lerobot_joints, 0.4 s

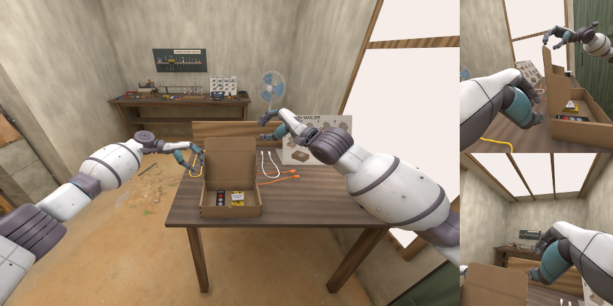R joints 73 49 -38 113 32 -30 61, 830 -132 1153, 55 62 -56, 72 -2 69, 37, tips 21 29 153, 30 86 154, 6 87 154. L joints 89 35 -53 59 128 -72 -51, 857 154 959, -23 -59 -78, -45 77 -45, 24, tips 21 -36 153, 29 -80 155, 6 -80 155. Torso joints 436. Base. Head 0 31. Camera 226 0 1413, 85 0 -52, 0 -100 0
{"right_j1.pos": 72.8, "right_j2.pos": 49.2, "right_j3.pos": -38.2, "right_j4.pos": 113.1, "right_j5.pos": 31.6, "right_j6.pos": -30.1, "right_j7.pos": 61.3, "right_grip.pos": 31, "right_thumb_x.pos": 21.3, "right_thumb_y.pos": 29.4, "right_thumb_z.pos": 152.9, "right_index_x.pos": 30.2, "right_index_y.pos": 86.2, "right_index_z.pos": 154.2, "right_middle_x.pos": 5.5, "right_middle_y.pos": 86.8, "right_middle_z.pos": 154.3, "left_j1.pos": 88.7, "left_j2.pos": 35.3, "left_j3.pos": -53.1, "left_j4.pos": 59.1, "left_j5.pos": 127.7, "left_j6.pos": -72.2, "left_j7.pos": -51.0, "left_grip.pos": 20, "left_thumb_x.pos": 21.4, "left_thumb_y.pos": -35.7, "left_thumb_z.pos": 153.3, "left_index_x.pos": 29.4, "left_index_y.pos": -79.7, "left_index_z.pos": 154.6, "left_middle_x.pos": 6.3, "left_middle_y.pos": -80.5, "left_middle_z.pos": 155.0, "t1.pos": 436.2, "forward.pos": 0.0, "left.pos": 0.0, "turn_left.pos": 0.0, "pan.pos": 0.0, "tilt.pos": 31.5}

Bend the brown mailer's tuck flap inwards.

{"right_j1.pos": 68.4, "right_j2.pos": 42.6, "right_j3.pos": -33.8, "right_j4.pos": 115.9, "right_j5.pos": 11.8, "right_j6.pos": -31.7, "right_j7.pos": 58.4, "right_grip.pos": 31, "right_thumb_x.pos": 21.2, "right_thumb_y.pos": 29.6, "right_thumb_z.pos": 152.8, "right_index_x.pos": 30.2, "right_index_y.pos": 86.3, "right_index_z.pos": 154.2, "right_middle_x.pos": 6.2, "right_middle_y.pos": 87.3, "right_middle_z.pos": 153.6, "left_j1.pos": 93.0, "left_j2.pos": 32.0, "left_j3.pos": -56.6, "left_j4.pos": 55.2, "left_j5.pos": 122.6, "left_j6.pos": -77.5, "left_j7.pos": -64.0, "left_grip.pos": 20, "left_thumb_x.pos": 21.5, "left_thumb_y.pos": -35.5, "left_thumb_z.pos": 153.7, "left_index_x.pos": 29.4, "left_index_y.pos": -79.9, "left_index_z.pos": 154.6, "left_middle_x.pos": 6.3, "left_middle_y.pos": -80.7, "left_middle_z.pos": 155.1, "t1.pos": 436.6, "forward.pos": 0.1, "left.pos": 0.0, "turn_left.pos": 0.0, "pan.pos": 0.0, "tilt.pos": 31.5}
